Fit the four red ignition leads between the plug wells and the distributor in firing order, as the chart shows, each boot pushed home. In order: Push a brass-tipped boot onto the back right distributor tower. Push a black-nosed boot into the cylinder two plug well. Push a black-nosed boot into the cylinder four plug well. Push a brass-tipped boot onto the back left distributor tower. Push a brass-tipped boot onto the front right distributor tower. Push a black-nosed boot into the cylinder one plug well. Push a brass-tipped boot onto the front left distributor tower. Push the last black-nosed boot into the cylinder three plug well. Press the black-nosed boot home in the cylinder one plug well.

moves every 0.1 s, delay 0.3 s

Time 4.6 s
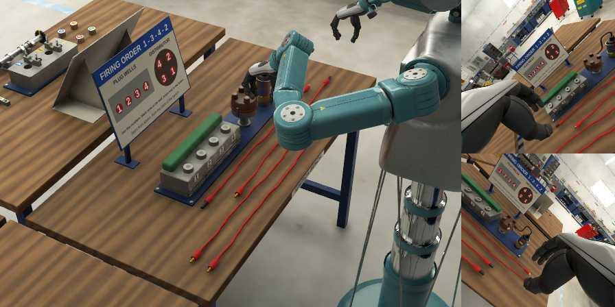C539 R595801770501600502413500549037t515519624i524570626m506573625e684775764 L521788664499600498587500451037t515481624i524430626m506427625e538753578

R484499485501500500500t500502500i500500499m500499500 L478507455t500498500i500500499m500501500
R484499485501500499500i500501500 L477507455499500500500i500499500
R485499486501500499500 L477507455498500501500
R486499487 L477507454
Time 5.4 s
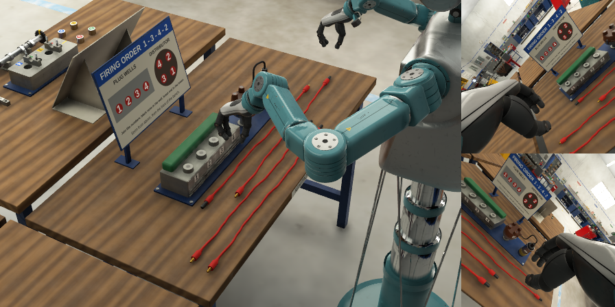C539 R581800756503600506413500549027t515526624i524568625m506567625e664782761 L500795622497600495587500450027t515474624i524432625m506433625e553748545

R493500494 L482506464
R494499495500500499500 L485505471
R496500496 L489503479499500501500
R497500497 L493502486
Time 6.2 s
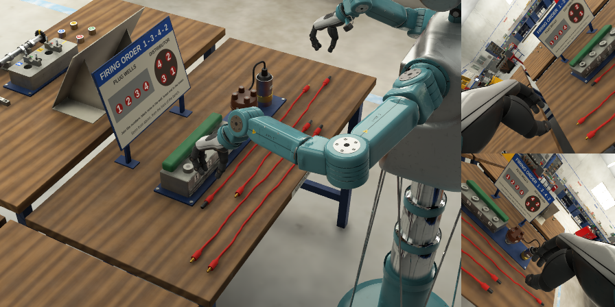C539 R575800750505600507413501549027t515526624i524568625m506567625e655784758 L486799593495600492587500451027t515474624i524432625m506433625e562744536

R500502500 L500502500
R500507500e500508499 L500506500e499505500
R500512500e499515498 L500511501e499512500
R500515500e498520499 L500516501e499517500
R500518500e498522499 L500520500e499520500
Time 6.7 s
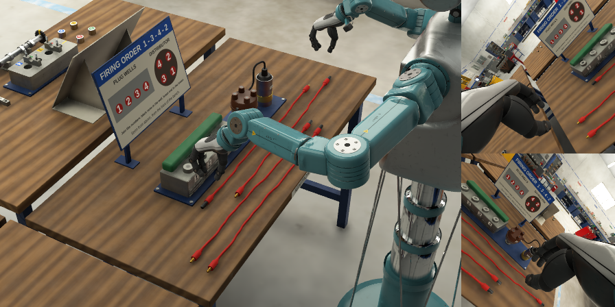C539 R575800750504600507413500549027t515526624i524568625m506567625e655784758 L486800592495600492587500451027t515474624i524432625m506433625e562744536

R500523500e499525499 L500523500e499522500
R500527500e500526498 L500526500e499523500
R500527500e501526498 L499526500e499522501
R500523500e499524499 L500523499e499520500
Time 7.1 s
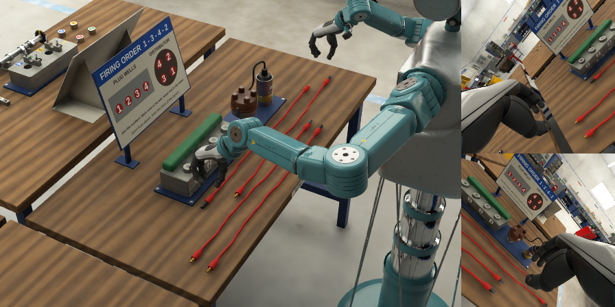C539 R575808750504600507413500549027t515526624i524568625m506567625e655792757 L486808592496600492587500451027t515474624i524432625m506433625e562750536

R500521500e498523500 L500521499500500499500e499520500
R500521500e498523500 L500521500e499520500
R499520500e497522500 L500520500e499519500
R500520500e498522500 L500520500e499519500
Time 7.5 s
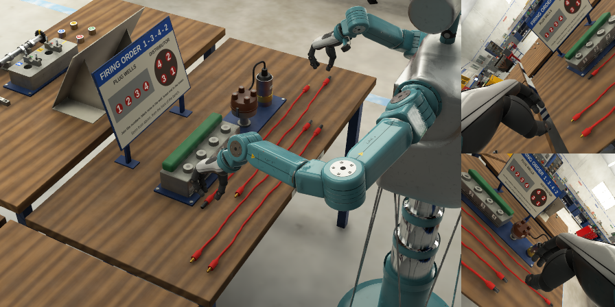C539 R575819750504600507413500549027t515526624i524568625m506567625e655803757 L486818592496600492587500451027t515474624i524432625m506433625e562760536

R500520500e498522501 L500520500e499518500
R500521500e498523501 L500522500e499519500
R500521500e497523501 L500521500e499519500
R500522500e497524501 L500522500e499519500
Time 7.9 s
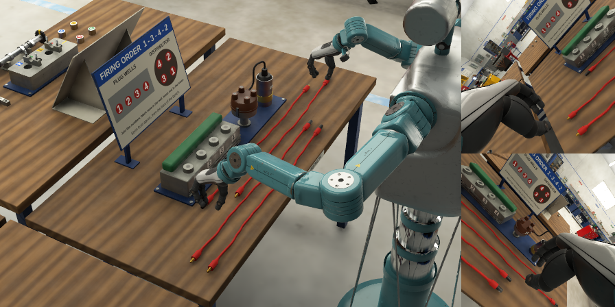C539 R575828750504600507413500549027t515526624i524568625m506567625e654813757 L486828592496600492587499451027t515474624i524432625m506433625e562768536

R500522500e497524501 L500521500e499519500
R500523500e497525501 L500523500e499519500
R500523500e497525501 L500523500e499518500
R500522500e497525501 L500522500e499518500
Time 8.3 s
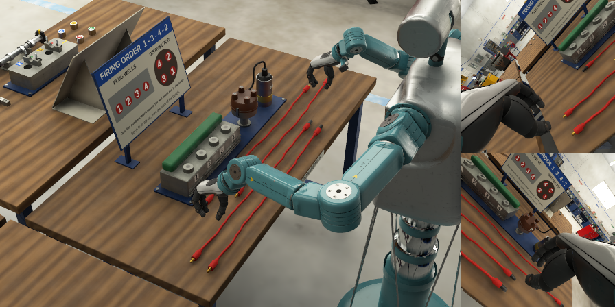C539 R575837750504600507413500549027t515526624i524568625m506567625e653823757 L485837592496600492587499451027t515474624i524432625m506433625e561776535

R500521500e496524501 L500521500e499517500
R500522500e497524501 L500522501e498517501
R500522500e497524501 L500522500e498516501
R500521500e496524501 L500521500e499515500
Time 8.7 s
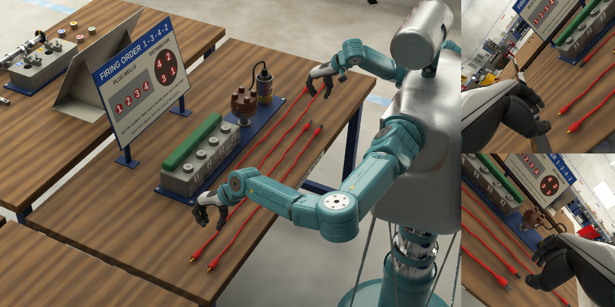C539 R575847750504600507413500549027t515526624i524568625m506567625e653834758 L486847592496600492587499451027t515474624i524432625m506433625e561785535

R500522500e497524501 L500521500e498515501
R500521500e496524501 L500520500e499514501
R500521500e496524501 L500521500e498514501
R500520500e496524501 L500521500e499512501
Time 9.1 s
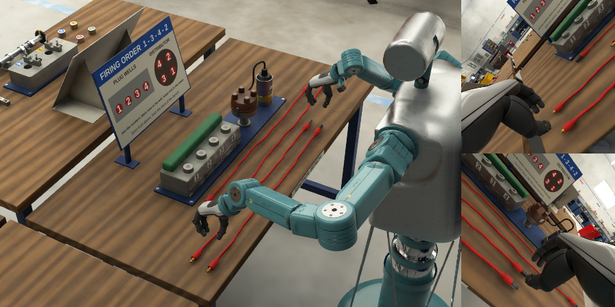C539 R575856750504600507413500549027t515526624i524568625m506567625e651845758 L486856592496600492587499451027t515474624i524432625m506433625e560792536

R500517500e495523502 L500518500e499510501
R500513500e492522502 L500513500e500508501
R500509500e494516501 L500508500
Re497508500 L500504499500500501500
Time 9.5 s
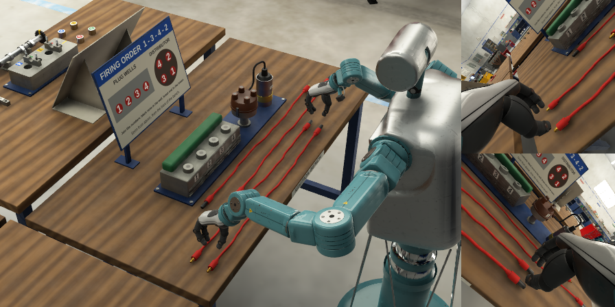C539 R575865750504600507413500549027t515526624i524568625m506567625e650855759 L486865592496600492587500451027t515474624i524432625m506433625e560797536

R501500500501500500500 L501501499
hold
R500502500
hold
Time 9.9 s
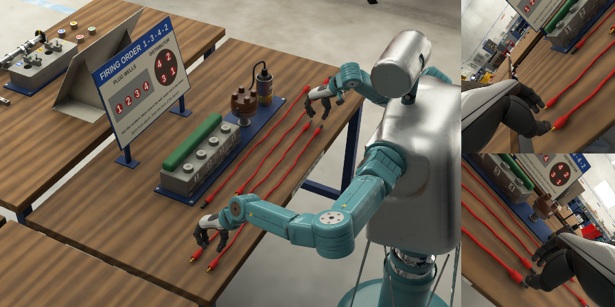C539 R575868750504600507413500549027t515526624i524568625m506567625e648862759 L485868592495600492587500451027t515474624i524432625m506433625e560799536

hold
R500504500 L500504500
R500509499 L500509500
R500516499 L500516500
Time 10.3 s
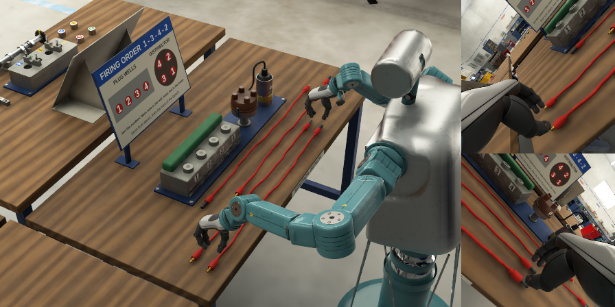C539 R575868750504600508413500549027t515526624i524568625m506567625e648862759 L486868592495600492587500451027t515474624i524432625m506433625e560799536

R500522499 L500522500500499499500
R500524499 L500525500
R500523499 L499523500
R500520500 L500520500
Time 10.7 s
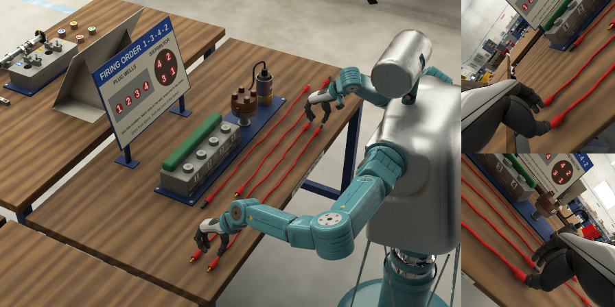C539 R575873750504600508413500549027t515526624i524568625m506567625e650863758 L486873592496600492587500451027t515474624i524432625m506433625e559801536

R500517500 L500516499
R500513500 L500513500
R500511500 L500511500
R500508500 L500508500
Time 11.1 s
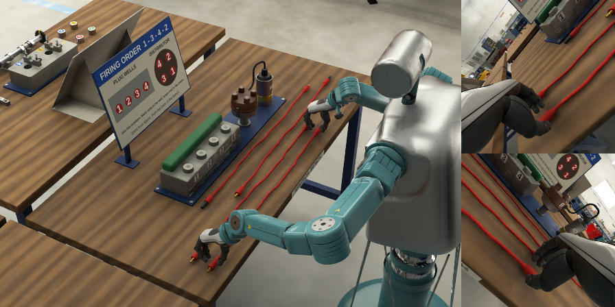C539 R575882750504600508413500549027t515526624i524568625m506567625e655866756 L486882592496600492587499452027t515474624i524432625m506433625e557805537

hold
hold
R500503500499500499500t500501500i500499500 Lt500499500m500501500
Rt500505500i500495500m500495500 Lt500495500i500505500m500505500
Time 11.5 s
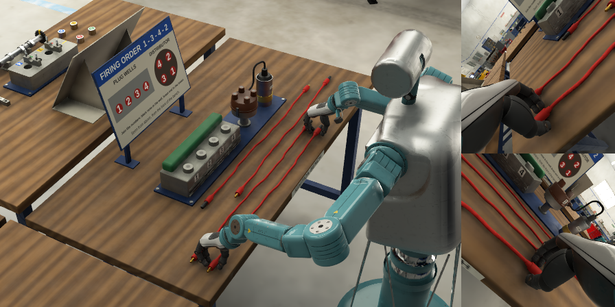C539 R575885750504600508413499549027t515526624i524568625m506567625e658867755 L486885592496600492587500452027t515474624i524432625m506433625e556807538

hold
Rt500505500i500494500m500495500 Lt500495500m500505500
Rt500505500i500493500m500495500 Lt500495500i500506500m500505500
Rt500505500i500493500m500495500 Lt500495500i500506500m500505500
Rt500499500i499492499m501500500 Lt499500500i500506500m501500500
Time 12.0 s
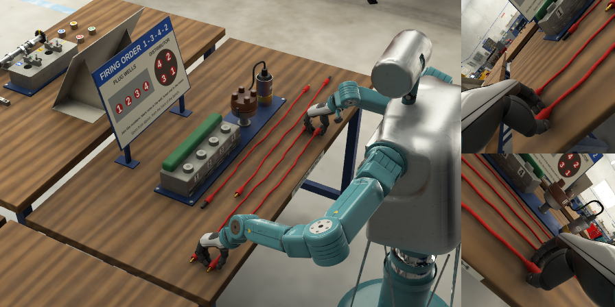C539 R574885750503600508413499550021t515529625i524567626m506563625e658867755 L485885592496600493587500452021t515471625i524434626m506436625e556807538

Ri499491499 Li500507499
Rt500503499i499496499m500498499 Lt500492498i499505499m500505498
Rt501516496i499494498m499492498 Lt502480494i498508497m499510496
Rt502525491i498489495m499488495 Lt503471489i497512495m499514494
